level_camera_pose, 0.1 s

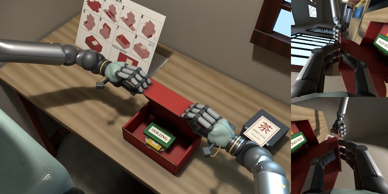R 126 757 537, -75 -1 66, 7 -99 8, 0, tips 0 -9 144, 23 5 146, 0 6 146, -23 7 147. L -14 757 647, 82 -1 -57, -4 100 -8, 0, tips 0 9 144, 23 -6 146, 0 -6 146, -23 -7 146. Base. Camera 990, -1 78 63, 100 1 0
R531689384425499566507401508000t500500500i500500500m500500500r500500500 L496689412582499443496600492000t500500500i500500500m500500500r500500500 B500500500

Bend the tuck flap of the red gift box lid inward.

R532695384426500567479405477000t500521488i500489495m500487494r500485493 L497694412583499444519594527000t500478488i500511495m500512495r500512494
